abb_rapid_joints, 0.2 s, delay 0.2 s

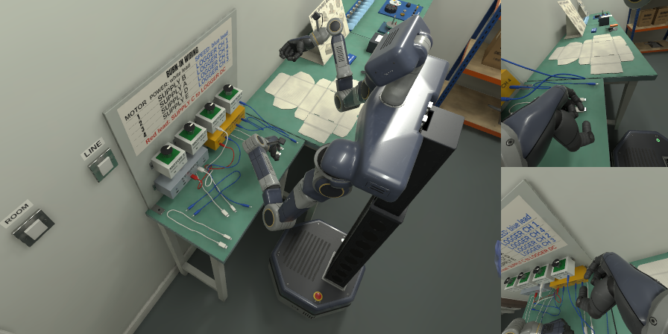R joints 53 44 -12 93 69 -104 41, 489 -323 372, 11 87 -48, 93 -26 -26, 6, tips 17 32 106, 18 63 108, 6 43 74, -10 40 66, -21 39 60. L joints 16 26 -58 80 60 -71 -23, 362 -85 74, -41 -17 -90, -38 92 0, 12, tips 17 -28 106, 17 -66 108, 6 -44 74, -10 -40 66, -22 -39 59. Torso joints 666. Base. Camera 37 769 1216, 28 -52 -81, -86 -51 2
T_ROB_R: MoveAbsJ [53.2,44.4,-11.8,93.4,69.4,-104.1,40.8], vmax, fine, tool0;
T_ROB_R: g_MoveTo 6.3;
T_ROB_R: Set_thumb [17.0,31.7,106.0];
T_ROB_R: Set_index [17.8,62.5,107.7];
T_ROB_R: Set_middle [6.5,43.4,73.7];
T_ROB_R: Set_ring [-9.8,39.9,66.1];
T_ROB_R: Set_little [-21.5,38.7,60.0];
T_ROB_L: MoveAbsJ [16.0,26.1,-57.7,80.2,60.2,-71.3,-23.0], vmax, fine, tool0;
T_ROB_L: g_MoveTo 11.7;
T_ROB_L: Set_thumb [17.3,-27.9,106.2];
T_ROB_L: Set_index [17.4,-65.6,108.0];
T_ROB_L: Set_middle [6.5,-43.6,74.0];
T_ROB_L: Set_ring [-10.3,-40.0,66.0];
T_ROB_L: Set_little [-21.5,-38.8,59.2];
Set_torso [665.9];
Set_base [0.0,0.0,0.0];

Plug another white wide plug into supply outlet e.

T_ROB_R: MoveAbsJ [53.2,44.4,-11.8,93.5,69.4,-104.2,40.8], vmax, fine, tool0;
T_ROB_R: g_MoveTo 6.8;
T_ROB_R: Set_thumb [17.1,31.6,106.0];
T_ROB_R: Set_index [18.1,63.0,108.5];
T_ROB_R: Set_middle [6.4,43.7,73.4];
T_ROB_R: Set_ring [-9.9,39.8,66.1];
T_ROB_R: Set_little [-21.3,38.6,60.0];
T_ROB_L: MoveAbsJ [3.9,34.7,-55.8,63.4,75.4,-73.3,-41.4], vmax, fine, tool0;
T_ROB_L: g_MoveTo 12.1;
T_ROB_L: Set_thumb [17.7,-27.6,106.5];
T_ROB_L: Set_index [17.0,-66.1,107.7];
T_ROB_L: Set_middle [5.7,-43.9,73.9];
T_ROB_L: Set_ring [-10.4,-39.9,66.1];
T_ROB_L: Set_little [-21.2,-38.8,59.2];
Set_base [0.0,-0.1,0.0];
